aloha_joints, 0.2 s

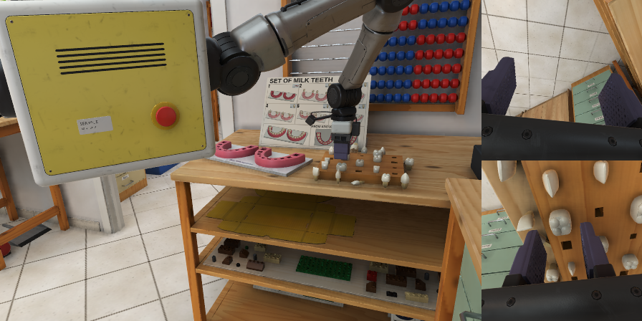R joints 30 121 -84 120 94 -36 132, 151 -607 862, 0 0 -100, 73 -69 0, 41. L joints 108 20 -86 102 109 -96 84, 449 15 1140, 0 0 -100, 0 -100 0, 94. Torso joints 296. Base. Camera -673 18 1196, 89 -32 -32, -36 -93 -6
[1.884, 0.348, -1.498, 1.781, 1.899, -1.681, 1.463, 1.00, 0.526, 2.109, -1.460, 2.094, 1.649, -0.621, 2.304, 0.43, 0.296, 0.000, 0.000, 0.000]

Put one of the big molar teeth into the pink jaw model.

[1.884, 0.348, -1.498, 1.781, 1.898, -1.681, 1.463, 1.00, 0.534, 2.073, -1.490, 2.083, 1.596, -0.602, 2.338, 0.43, 0.296, 0.000, 0.000, 0.000]
